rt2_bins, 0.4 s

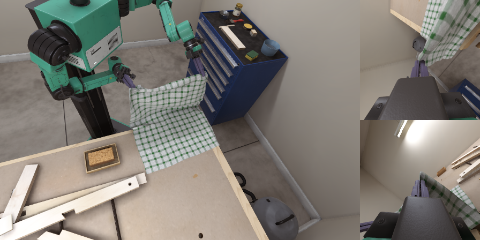R 277 -51 257, 81 -56 19, -21 -57 -79, 2. L 535 202 260, 68 -31 -67, -67 12 -74, 2. Camera 630 -544 897, -11 56 -82, 91 39 14

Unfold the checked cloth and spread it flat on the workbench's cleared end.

0 108 147 63 127 177 139 255 109 148 65 139 152 129 255
